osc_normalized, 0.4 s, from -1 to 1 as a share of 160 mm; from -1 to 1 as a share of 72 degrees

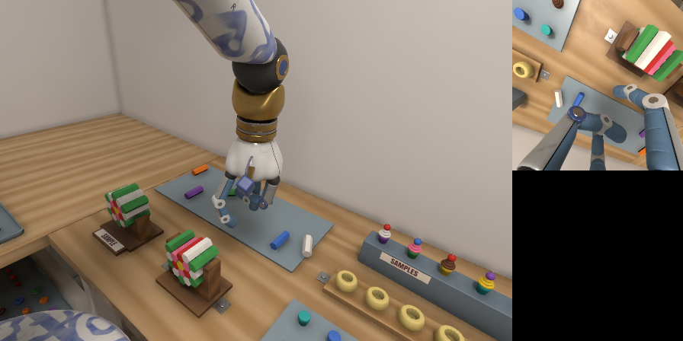R 449 -57 938, 1 -1 -100, 16 99 -1, 49, tips 0 28 102, 30 17 146, -30 17 146. Base. Camera 81 -240 1252, 79 39 -48, 47 -88 7

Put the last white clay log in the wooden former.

[0.000, 0.000, 0.000, 0.000, 0.000, 0.000, 0.19, 0.000, 0.001, 0.008, 0.031, 0.020, 0.002, -0.032, 0.019, 0.001, 0.000, 0.000, 0.000]
